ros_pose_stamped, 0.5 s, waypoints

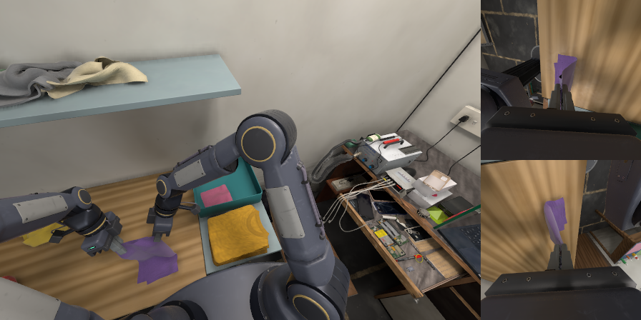R 324 183 975, -23 46 -86, -97 0 26, 2. L 322 296 962, -26 -16 -95, 96 0 -26, 2. Base. Camera 49 -21 1573, 65 -19 -73, -28 -96 0
right_pose: {position: {x: 0.3241, y: 0.1831, z: 0.9745}, orientation: {x: -0.659, y: 0.702, z: 0.256, w: 0.078}}
right_gripper: {position: 0.0021}
left_pose: {position: {x: 0.3217, y: 0.2961, z: 0.9621}, orientation: {x: -0.690, y: -0.707, z: 0.151, w: 0.036}}
left_gripper: {position: 0.0023}
base: {forward: 0.0000, left: 0.0000, turn_left: 0.000}

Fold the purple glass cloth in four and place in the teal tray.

right_pose: {position: {x: 0.3978, y: 0.1816, z: 0.9120}, orientation: {x: -0.660, y: 0.703, z: 0.256, w: 0.075}}
right_gripper: {position: 0.0000}
left_pose: {position: {x: 0.3940, y: 0.2965, z: 0.9012}, orientation: {x: -0.690, y: -0.707, z: 0.150, w: 0.037}}
left_gripper: {position: 0.0000}
